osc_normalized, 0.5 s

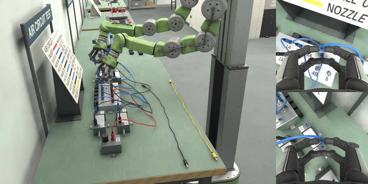R 692 -254 110, 33 47 -82, 82 -57 0, 7, tips 19 -12 130, 18 11 131, -18 5 130, -18 -5 130. L 662 13 103, 54 20 -82, 34 -94 0, 7, tips 19 11 130, 18 -13 131, -18 -6 131, -18 4 132. Base. Camera 611 1466 709, -10 -89 -44, -99 13 -4

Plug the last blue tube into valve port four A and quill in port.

[-0.046, -0.081, -0.181, 0.000, 0.000, 0.000, 1.00, 0.000, 0.000, 0.000, 0.000, 0.000, 0.000, 0.000, 0.000, 0.000, 0.000, 0.000, 0.000, -0.078, -0.040, -0.180, 0.000, 0.000, 0.000, 1.00, 0.000, 0.000, 0.000, 0.000, 0.000, 0.000, 0.000, 0.000, 0.000, 0.000, 0.000, 0.000, 0.000, 0.000, 0.000]
